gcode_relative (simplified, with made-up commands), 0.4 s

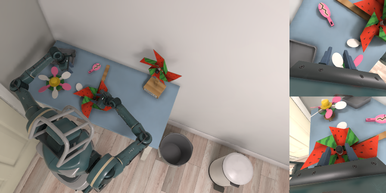R 398 178 75, -12 81 -58, 99 15 1, 46. L 450 432 130, 17 -22 -96, -79 -61 0, 37. Base. Camera 15 -376 1612, 36 17 -92, 59 -80 8

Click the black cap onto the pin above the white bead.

T1 G91 G1 X-25.0 Y-41.6 Z63.9 A0.0 B0.0 C0.0 S69.6
